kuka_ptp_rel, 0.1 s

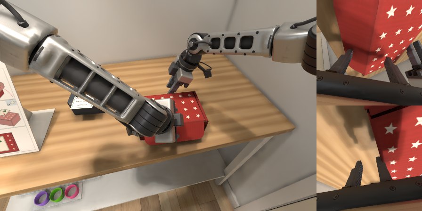R joints 91 24 -114 65 -61 52 -58, 572 -96 72, 9 37 -92, -100 4 -8, 32. L joints 105 2 -128 112 -141 45 42, 399 -85 80, 47 -40 -79, 85 -4 52, 74. Torso joints 462. Base. Head -5 48. Camera 118 -7 483, 67 -6 -74, -9 -100 0

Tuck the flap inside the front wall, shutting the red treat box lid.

R: PTP_REL {A1 0.05, A2 0.05, A3 -0.01, A4 0.10, A5 -0.02, A6 -0.02, A7 0.05}
R: GRIP(33.8)
L: PTP_REL {A1 0.93, A2 0.32, A3 0.40, A4 0.12, A5 1.16, A6 -0.45, A7 -0.76}
L: GRIP(71.0)
